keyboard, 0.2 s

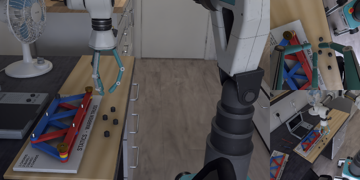R -100 421 855, -1 100 -1, 62 0 -78, 23, tips 0 -18 200, 16 9 199, -15 9 199. Base. Camera 513, 0 44 90, 100 0 0

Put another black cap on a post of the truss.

> d11 f17 w1
